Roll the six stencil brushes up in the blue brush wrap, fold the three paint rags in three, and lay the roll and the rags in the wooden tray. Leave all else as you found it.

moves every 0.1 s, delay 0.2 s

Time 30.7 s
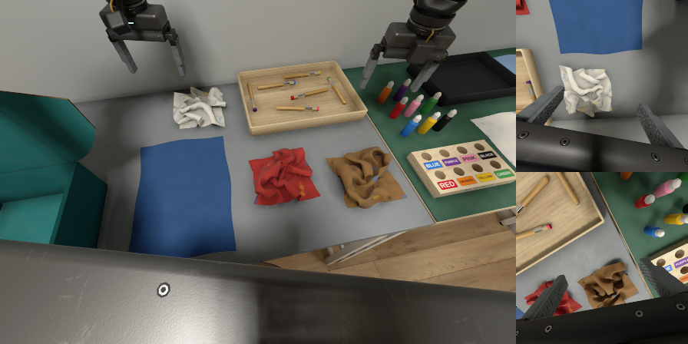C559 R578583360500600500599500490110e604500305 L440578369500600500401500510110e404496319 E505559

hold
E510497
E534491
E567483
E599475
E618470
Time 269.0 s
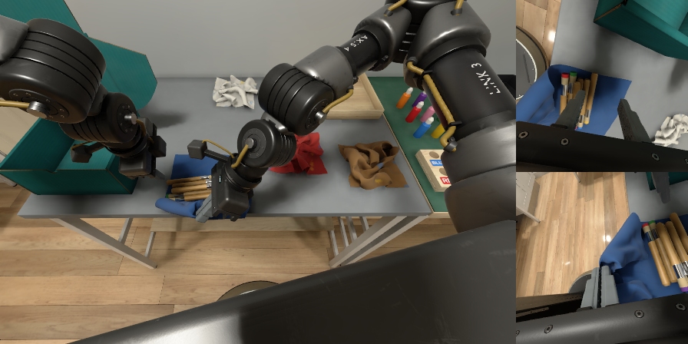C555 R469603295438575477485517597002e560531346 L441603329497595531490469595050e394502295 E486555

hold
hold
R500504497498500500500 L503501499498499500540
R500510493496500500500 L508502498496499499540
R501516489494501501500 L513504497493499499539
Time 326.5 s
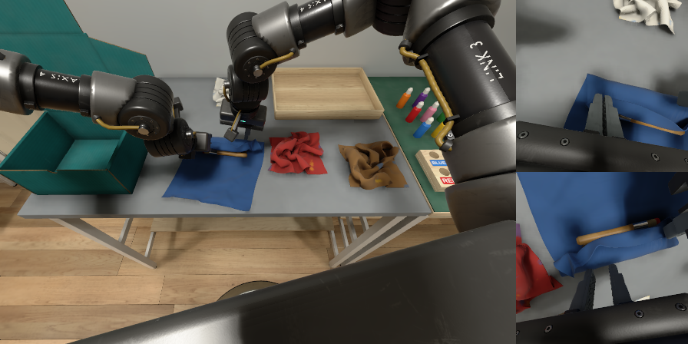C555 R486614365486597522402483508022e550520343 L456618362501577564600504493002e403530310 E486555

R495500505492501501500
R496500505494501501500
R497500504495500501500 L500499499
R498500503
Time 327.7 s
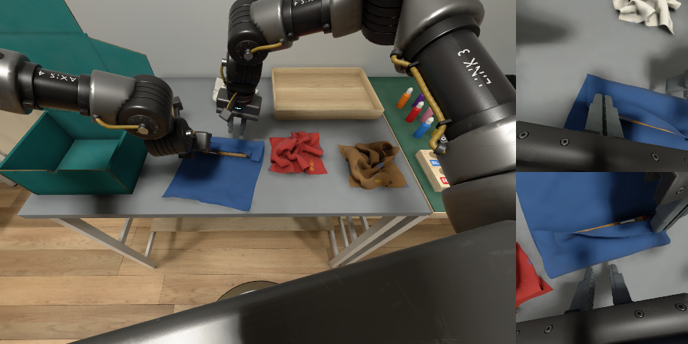C555 R483614369483598508402482511022e549523343 L456618362501577564600504493002e403530310 E486555

hold
R500500500500500500512 L500500500500500500532
hold
hold
hold
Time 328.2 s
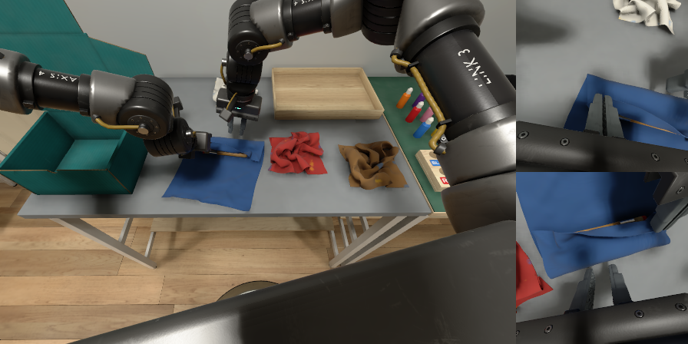C555 R483614369483598508402482511026e549523343 L456618362501577564600504493010e403530310 E486555

hold
hold
hold
hold
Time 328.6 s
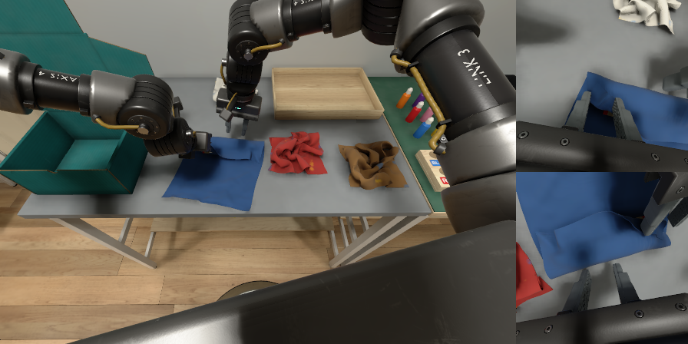C555 R483614369483598508402482511034e549523343 L456618362501577564600504493034e403530310 E486555

R500499500 L500499499
R500497499 L500496496
R500495497 L499491492
R501494489501501499500 L498488485498501500500
R502494480502501498500 L495488479496501500500
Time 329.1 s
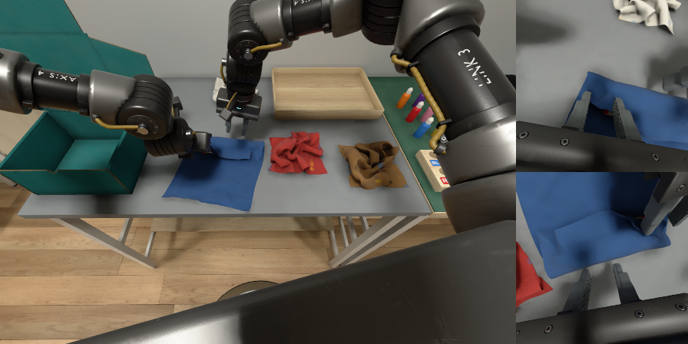C555 R483613368483598508402482511034e549522343 L456617361501577564600504493034e403529310 E486555

R502495468504501496500 L492491474494501500500
R503496459505501495500e492486494 L491494472492502500500
R503497454506502495500e486484492 L489496470490502500500
R503498451506502495500 L488498468490503501500
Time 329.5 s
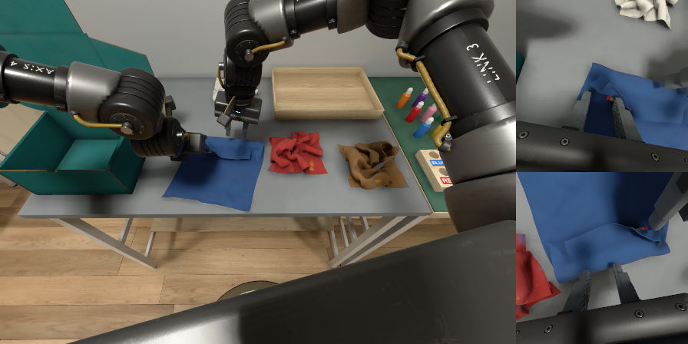C555 R483611359487598512402486512034e548518342 L453613352502581559600504491034e399524307 E486555

R503501451505502494500 L488500468490503501500e487489490
R504505452505502494500 L489504469490503500500e488493491
R504508456505503495500 L489506471490502500500
R503509459505503495500 L490507473491502500500
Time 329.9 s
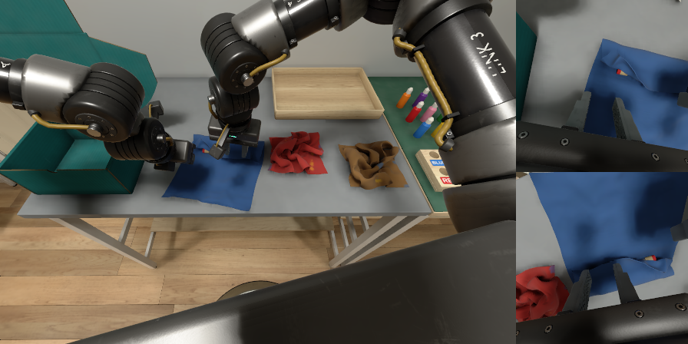C555 R485611340495598520401492514034e539513338 L449612340504588548599503487034e393519303 E486555

R502509464504502496500 L491507476492502500500
R502508467504501496500 L492507479493502500500
R502506473503502497500 L494506483494501500500
R502505477502502497500 L495505486495501500500
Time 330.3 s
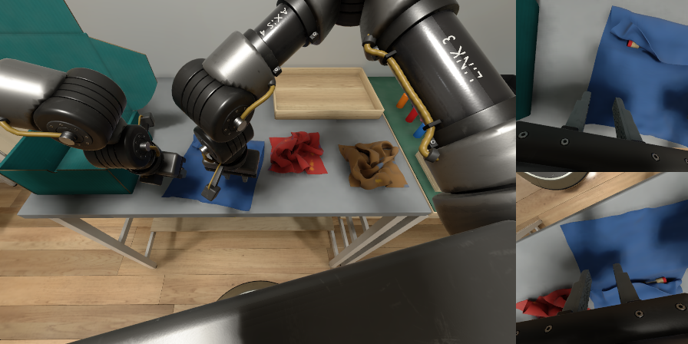C555 R486614324501596527401497516034e524513333 L445615329505593537599501483034e388520300 E486555

R502504483502501498500 L496503489496501500500
R501504486 L497502491497501500500
R501502492501500499500 L499501495
hold
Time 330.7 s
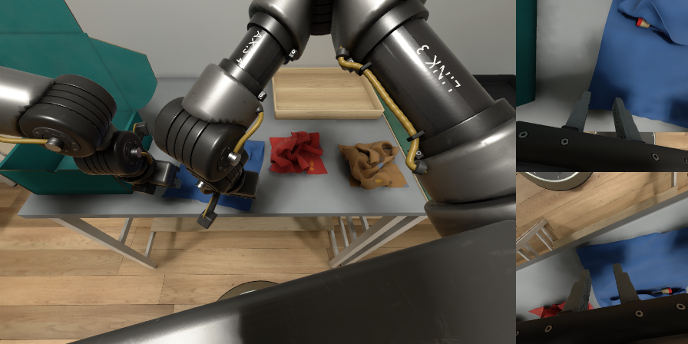C555 R487616316505595530402499518034e516514329 L443617324506595531598500482034e386521299 E486555

R500500500 L500500500
L500500500
hold
R500501500 L500501500501499500500
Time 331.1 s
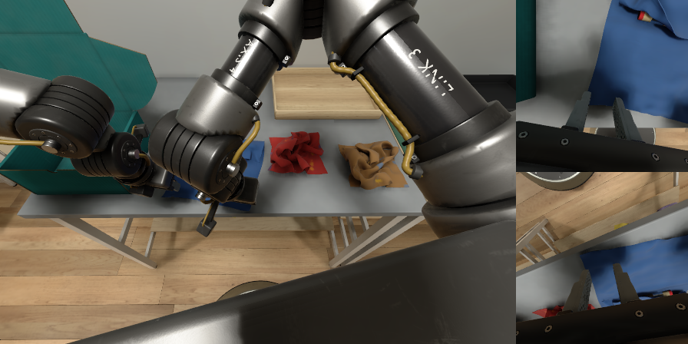C555 R487617314506595531402500518034e514514328 L442617323506595530598500482034e386521299 E486555

R501504500 L500503500505498500500
R502506500501500500500 L501505499508497499500
R502507500 L501506499510497499500
R501507500501500500500e494503497 L501507499509496499500
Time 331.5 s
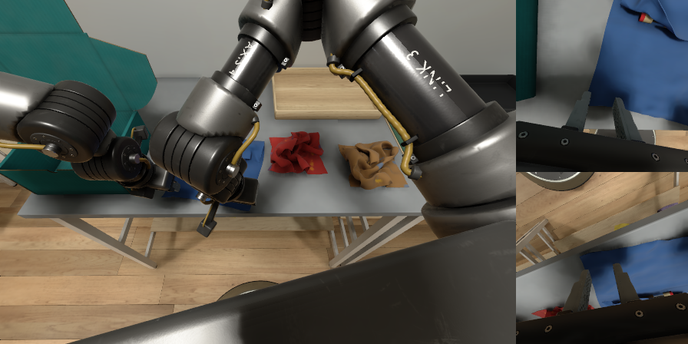C555 R487618314506595531402500518034e514515328 L442618323505593536599500484034e386522300 E486555

R501507500501500500500 L500507500509496499500
R501507500502500500500 L500506500508497499500
R502507500 L500506500507497499500
R501507500 L501506499506498499500
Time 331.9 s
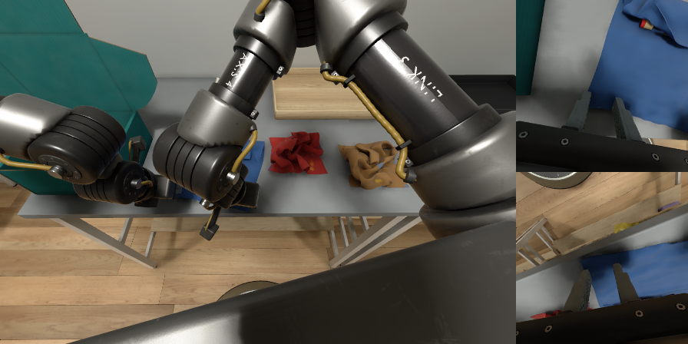C555 R487621314506594533402500518034e512517328 L442621323505588547599501489034e389526303 E486555

R501508500 L501507500504499499500
R500508500 L500508500502500500500
R500507500 L499507500
R500505500 L500505500
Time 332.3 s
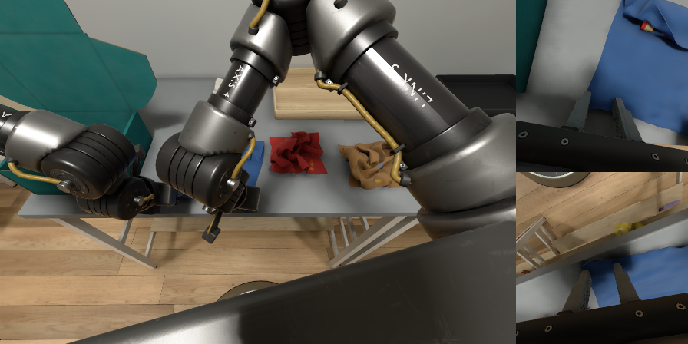C555 R488624314506594533402500518034e510520328 L443624323505585552600500491034e391530305 E486555

hold
hold
hold
R500502500500500500497 L500502500500500500497
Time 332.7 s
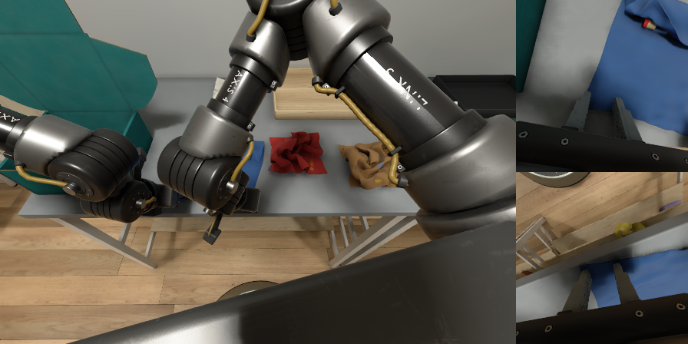C555 R488625314506594533402500518034e510521328 L443625323505585553600500491034e392531306 E486555

R499502500 L501502500
R499502501500500500497
R498502501 L502502500499500500497
R498502501500500500497
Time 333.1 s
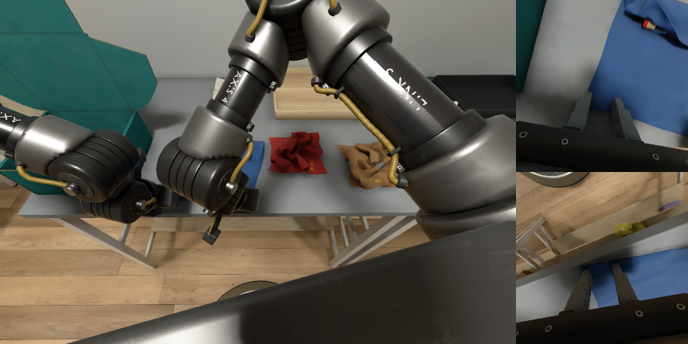C555 R487625314506594534402500518028e510521328 L443625323505584553600500491031e392531306 E486555

L502502500499500500497
R499502501500500500497
R499502501 L502502500500500500497
R498502501499500500497
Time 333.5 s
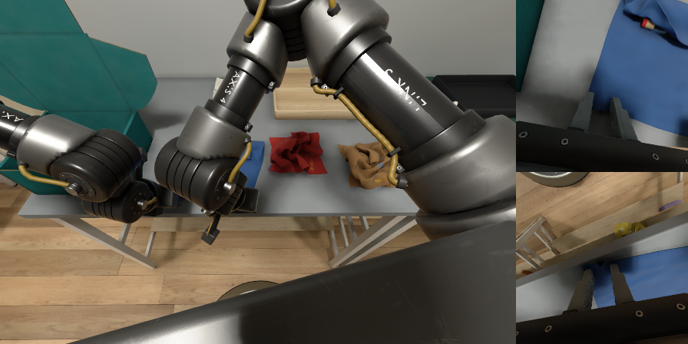C555 R487625315506594534402500518023e509521328 L443625323505585553600500491026e393530306 E486555

L501502500499500500497
R499502501500500500497 L501502500
R499502500 L501502500499500500497
R499502500500501500497 L502502500
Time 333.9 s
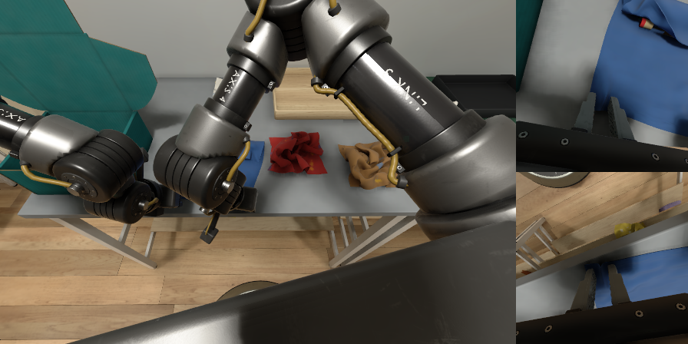C555 R486625315506594533402500518017e509521328 L444625323505585553600500491020e394530306 E486555

R498502501 L502502500500500500497
R498502501500500500497
L501502500499500500497
R499502500500500500497 Le504497501
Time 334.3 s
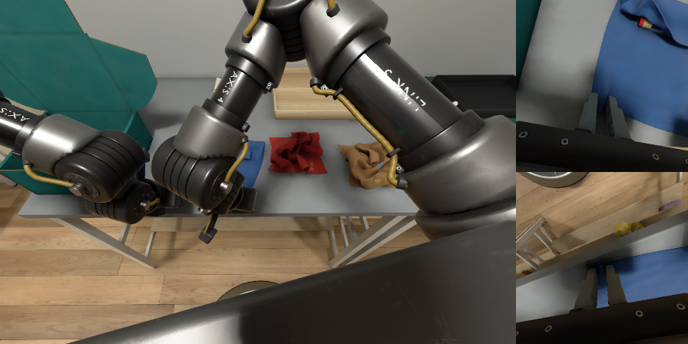C555 R486625315506594534402500519011e509521328 L445625323505584553600500491015e395530307 E486555

R499502500 L501502500500500500497
R499502501499500500497 L502502500500500500500
R498502501 L502502499499500500497
hold
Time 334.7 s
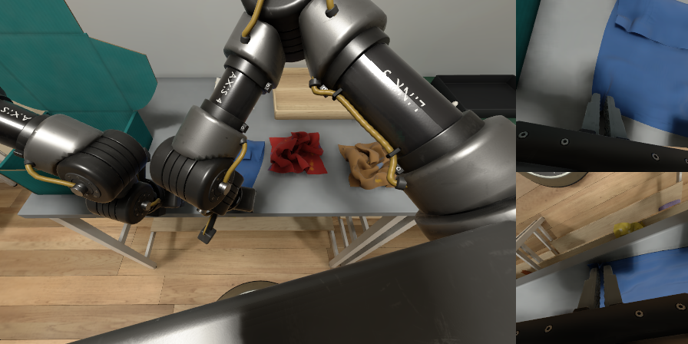C555 R485625315506594534402500519002e509521328 L445625323505584553600500491008e396530307 E486555

R498502500 L501502500
hold
R498502501500500500496 L502502500
R498502501
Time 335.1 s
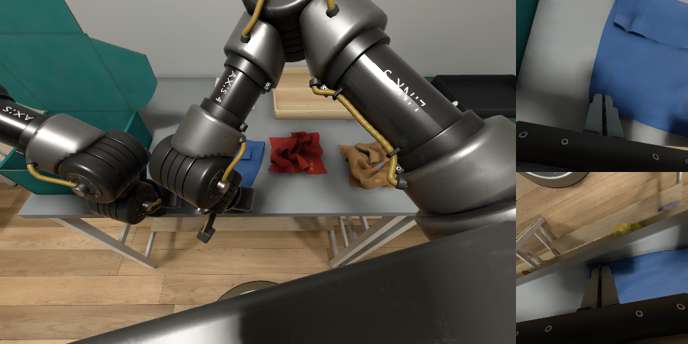C555 R485625315506594533402500519002e509521328 L446625323505585553600500491003e397529308 E486555

hold
R499502500500500500508 L501502500
hold
hold
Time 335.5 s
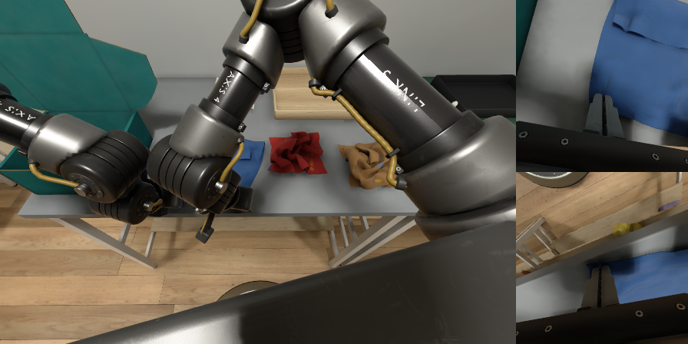C555 R484625315507594533402500519002e509521328 L446625323505585553600500491003e398529308 E486555

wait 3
R499502501500500500505 L500502500500500500497
R499501501500500501500 L500501500
R500497502500499502500 L500497502499501499500
R501491504500498503500 L500491504498503499505
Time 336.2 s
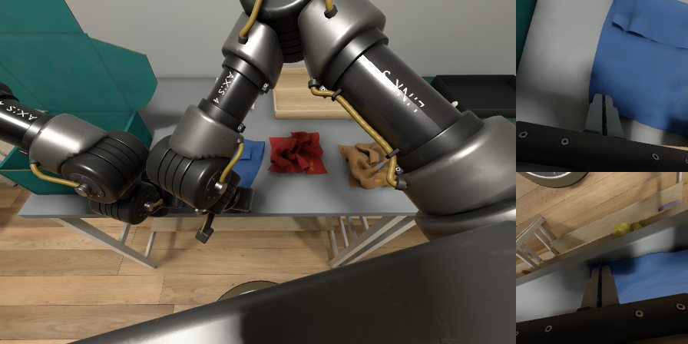C555 R484625315507594534402500519002e508521327 L446625323505585553600500491002e398529308 E486555

R502484507501498505500 L500483506498505498500
R502479509501498506500 L502478508499506497500
R503477511501498506500 L503477510499506498500
R503477513500498506500 L502477512498505499500
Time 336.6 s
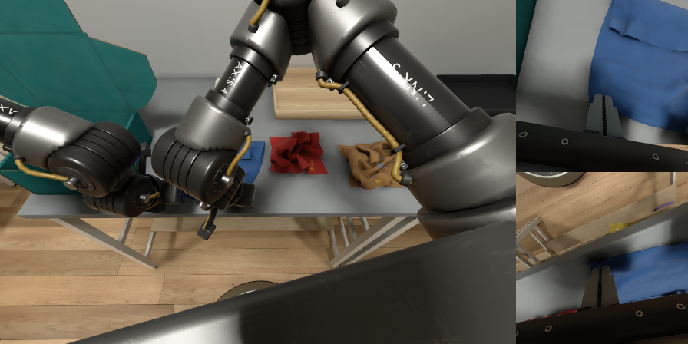C555 R485621317501594534402495517002e515516329 L446620324509586551599498487002e389526303 E486555

R504479515499498505500 L503479514e490482489
R504481516499498505500 L503480516498502500500
R504482518499498504500 L504482518497500501500
R504483519499499504500 L504483519497500502500
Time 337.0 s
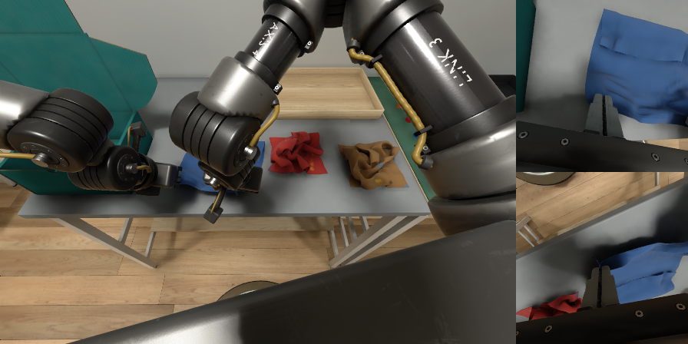C555 R486612322493594534402488514002e527510333 L447611329513586549598496481002e385520298 E486555

R504484519499499503500 L504484519497499502500
R504485520499499503500e532492506 L504485520498499503500
R504487521499499503500e532494506 L504487521498499503500
R505489522498499504500e532498505 L505489522498499503500
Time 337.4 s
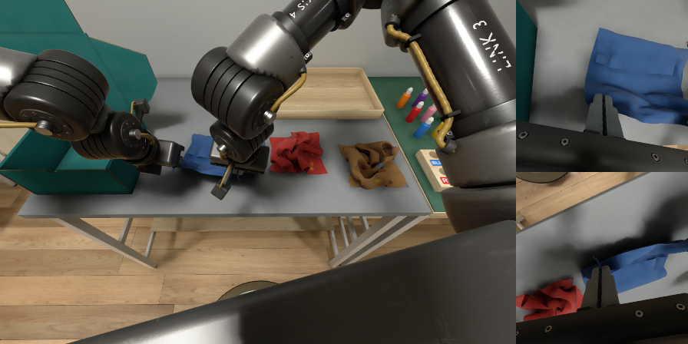C555 R487605330488594532402483512002e540507336 L449605337510589545598498482002e388515298 E486555

R505491524498499503500e532502507 L505491523498498503500
R505493525498499503500e530505506 L505493523498498503500
R505496525498499503500 L505495524498498503500
R505497524498499503500 L504496524498499503500
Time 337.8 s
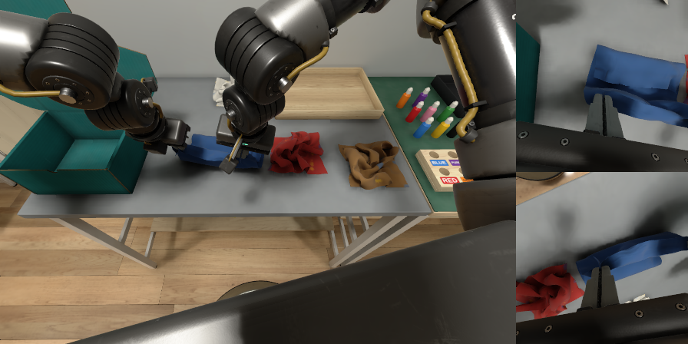C555 R489601339483594530403479511002e552507338 L451600346506590542599502484002e395512301 E486555

R505497524498499503500 L504497524498499503500
R505498524498499503500 L505498523498498503500
R505501525498499502500 L505500523498498503500
R505503525497499502500 L504502523498498503500
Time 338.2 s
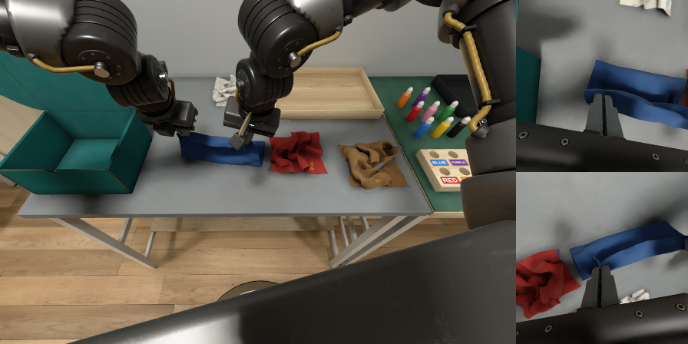C555 R492599349479594527404475510002e562511340 L453599355501592539599505485002e402512304 E486555

R505505524497499502500 L503505523498498502500
R504507523497498503500 L503507523498498502500
R503509522497498503500 L504509522498498502500
R503511522497499502500e507512504 L504511521498498503500
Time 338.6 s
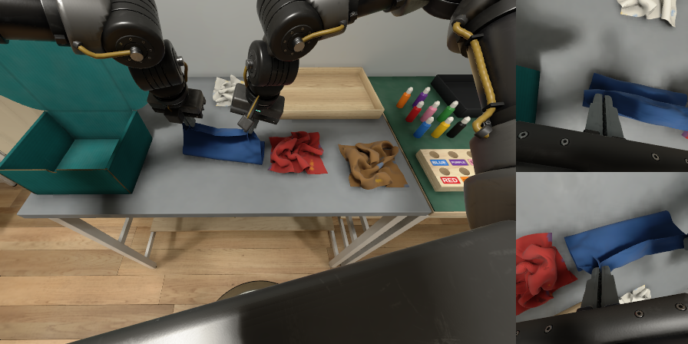C555 R493601359476594522404473510002e568515341 L454600365497593536599508488002e411514308 E486555

R503513522497499502500e504510503 L503513519498499503500
R503514521497499502500e503511503 L502513519498499502500
R503515520497499502500e502515504 L502515518498498502500
R503516519497499501500 L503516517
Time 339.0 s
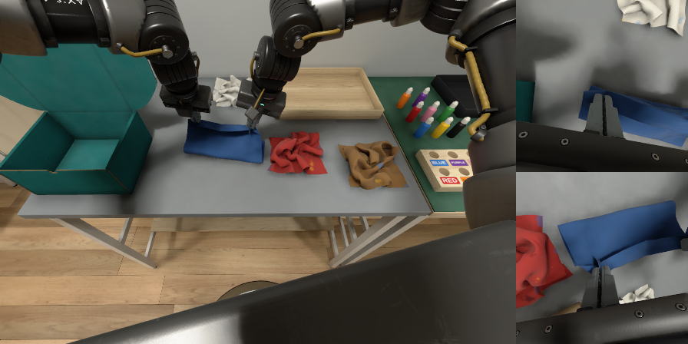C555 R495606368472595518405471509002e571520343 L456605373493594533599511490002e420519311 E486555

R503517517497499501500 L503518516499499502500
R502518515497499501500 L502518515499499502500
R501517513497499501500 L501517512498499501500
R501517511497499501500 L501516510499499501500
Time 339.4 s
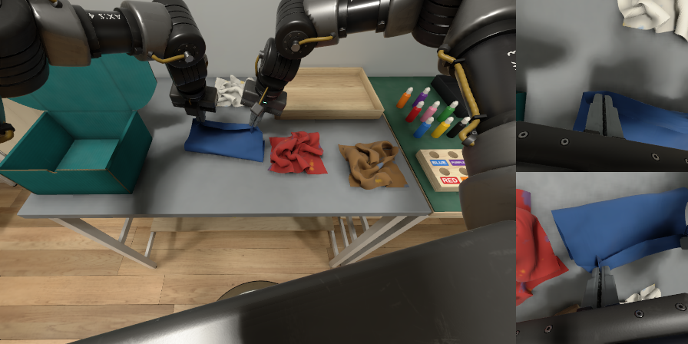C555 R496612375471595513405469509002e570527344 L457611380490595530599513492002e428526314 E486555

R501515509 L501515508499499501500
R501514508498500500500 L501513507
R501511507 L501511506
R501510506499499500500 L500509505500499500500
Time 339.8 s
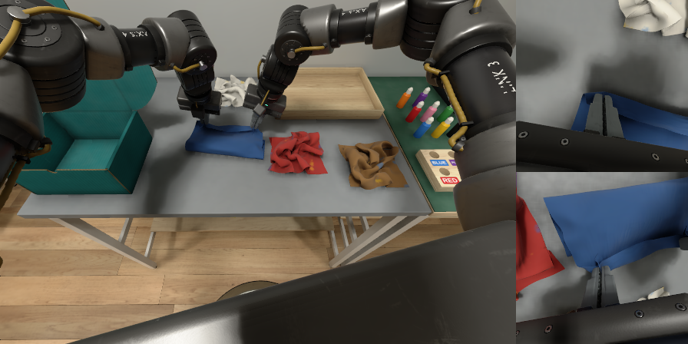C555 R496619379469595509405469509002e569532346 L457618384488595528599515493002e434532316 E486555

R500507504499499500500 L500508504
R500505503 L500506503499499501500
L501503502
R500501501
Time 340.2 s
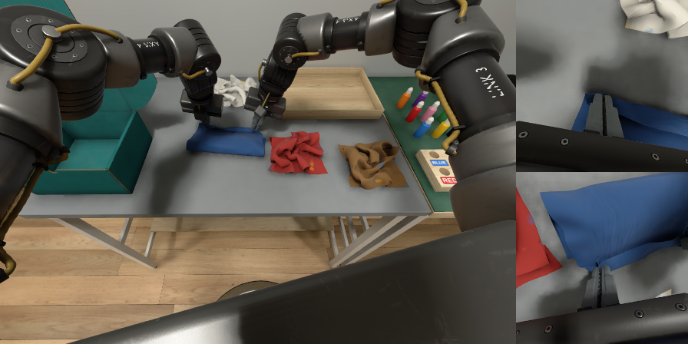C555 R497622382470595507405469509002e567534346 L458622386488595528599515494002e437536316 E486555

R500500500
hold
hold
hold
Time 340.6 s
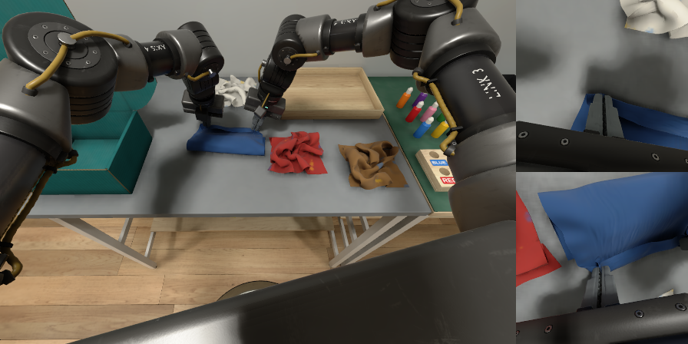C555 R497623382470595507405469509002e567534346 L458622386487595527599515494002e439536316 E486555

hold
R500500500500500500524 L500500500500500500524
hold
hold
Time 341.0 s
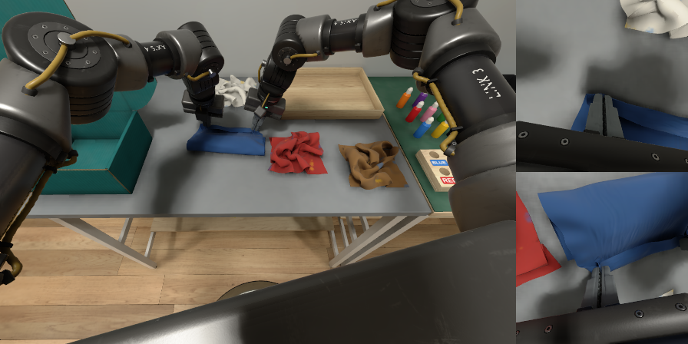C555 R497623382470595507405469509002e567534346 L458622386487595527599515494002e438536316 E486555

hold
hold
hold
hold
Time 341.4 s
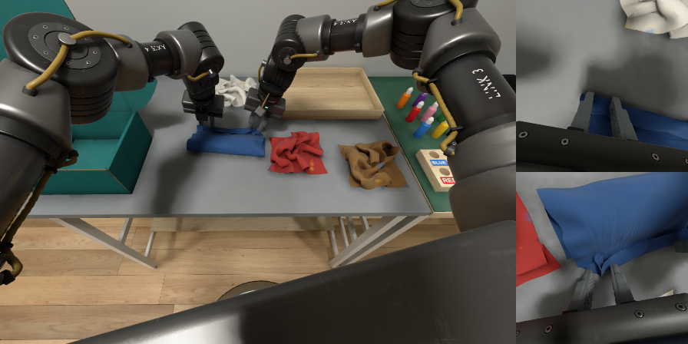C555 R497623382470595507405469509026e567534346 L458622386487595527599515494026e439537316 E486555

hold
R500498500 L500499500
R500493502 L500493501
R500486504 L500486503
R501477506500501500500 L501476505
R501471507499502500500 L501471504501500499500
R499473503497507499500 L500473494502501498500
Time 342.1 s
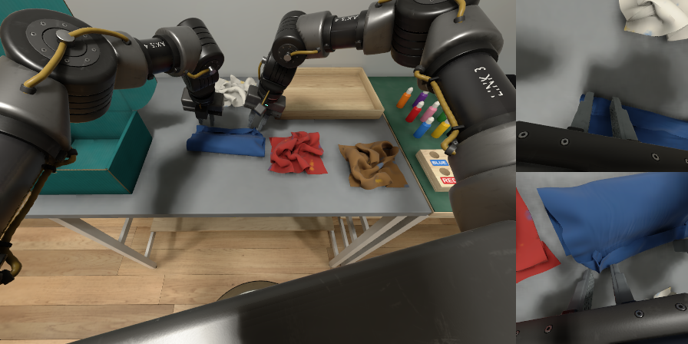C555 R497619383470595507405469509026e567531346 L458619387487595527599515494026e440534316 E486555

R497479498495512498500 L498478485502501498500
R496488497496510498500 L498487486
L499495494501500499500
hold
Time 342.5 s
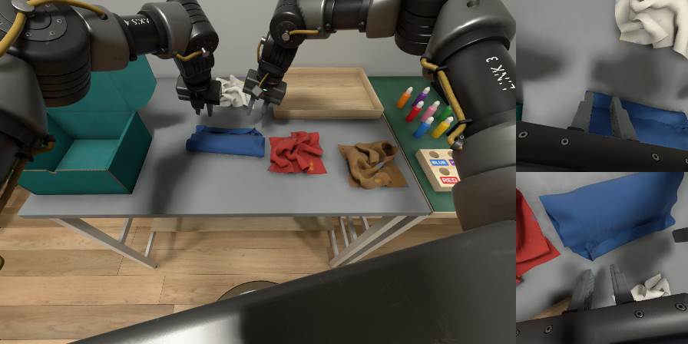C555 R496610384472596506407471521026e565527345 L458609384489595529599514493026e432526314 E486555

hold
hold
R497495496498507498540 L499495489501500499508e488490497
R496491493496513497540 L498490479502500498500e474482493
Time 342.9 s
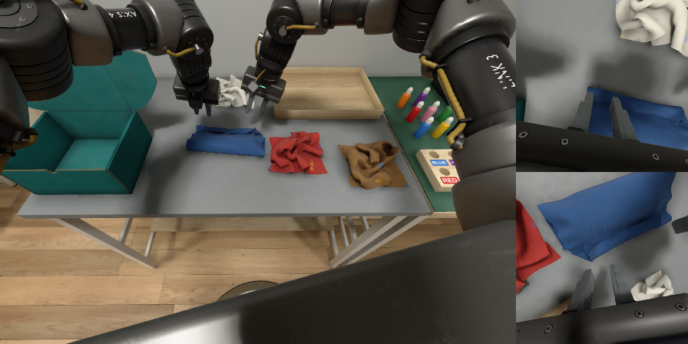C555 R496609384472596505407472523026e564527345 L458608384489595530599513493026e431526314 E486555

R494488491495517497540 L498486473503501497500
R494488491495518497540 L498486472504501496500
R495489492495518496540 L499487473504501497500
R495490492495517496540 L499487474503501497500
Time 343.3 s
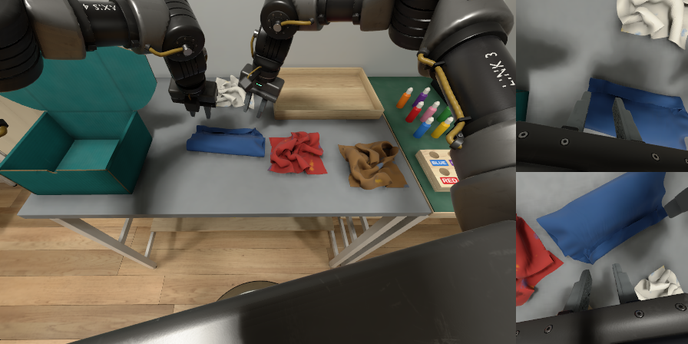C555 R495606381476597505412476541047e561525345 L457605376492594533599510493034e420519311 E486555

R494492492495517497529e486491497 L498488475502501497500
R493494491496518497500e485494498 L495489476501501497500
R491497491496518497500 L493491476500501497500
R489500491496518497500 L492492478499501497500
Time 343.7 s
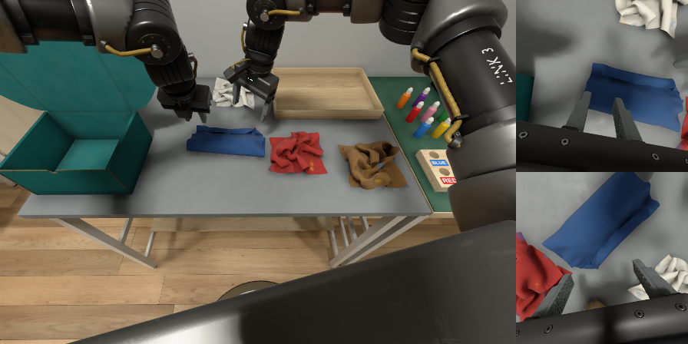C555 R492602378482598503423484562098e556522344 L456599366497593538599507492034e410514307 E486555

R488503492497518497500e481500498 L492493479499501497500
R488503492497518497500e480495496 L492493479499502497500
R489502492497518497500 L491493478498502497500
R489501492497518497500e481497496 L491492478498501497500
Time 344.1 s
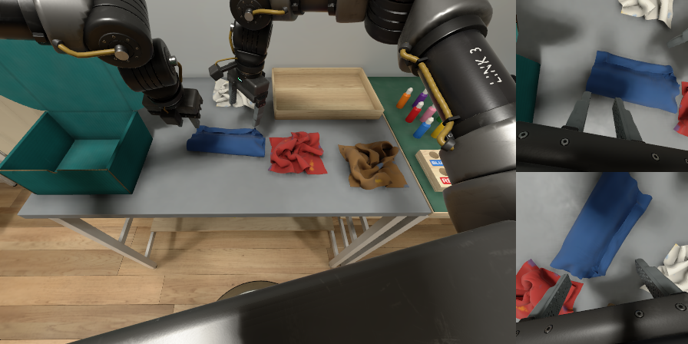C555 R488603375487599502441490580098e549522343 L453596357501593537600502491034e401511303 E486555

R488502492498518497500e481496495 L492493479499501497500
R488503492498518497500 L492493479499501497500
R488503491498518497500 L492493478499501497500
R489502491498518497500e482501496 L492493478499501497500
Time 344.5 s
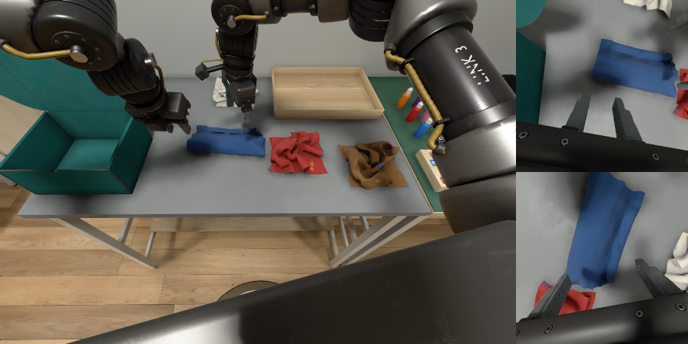C555 R483603372491600501463495593098e541520341 L450593348506593536599498489034e392510298 E486555

R490502493499517497500e482496494 L492493480499501497500
R490502493499515497500e483497494 L493494482498501498500
R491501494499514498500e485499495 L494494484498501498500
R492501494499512498500e486497494 L495495486499501498500
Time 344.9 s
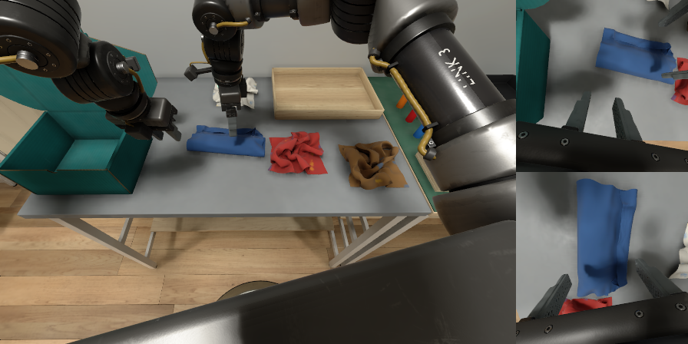C555 R479605369496600501487499599098e534520339 L446591340510593535599494487034e385508293 E486555

R494501496500510498500e488498495 L495496488
R495501496500509498500e491499496 L496496489500501499500
R496501497500507499500 L497497492499501499500
R497501498500505499500 L498498494499500499500
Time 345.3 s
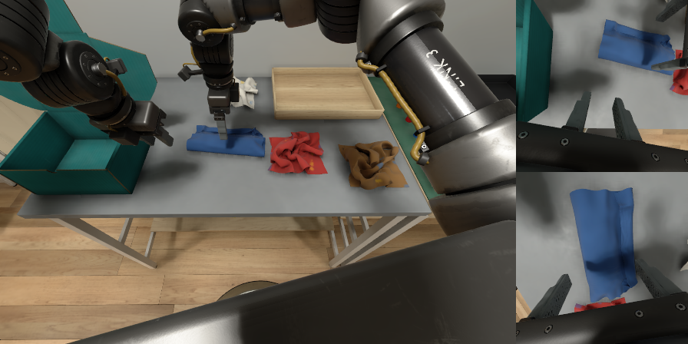C555 R476605367499600500503500600098e529520338 L444589334513593533599492486034e381507289 E486555

hold
hold
hold
R500507498499500500495
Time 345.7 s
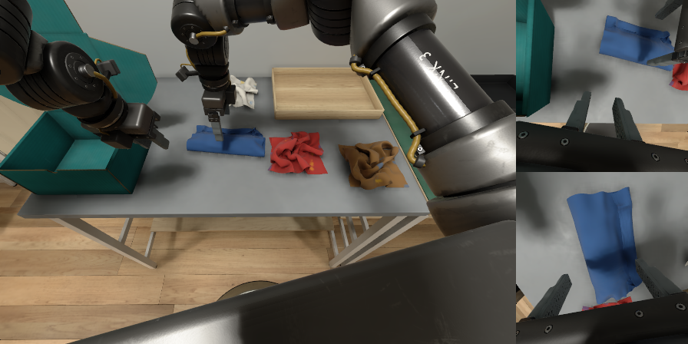C555 R475605366500600500509500600098e528520337 L443588332514594533599490486034e379507288 E486555

R500514497
R500520497
R501522498500500500495
R501521498
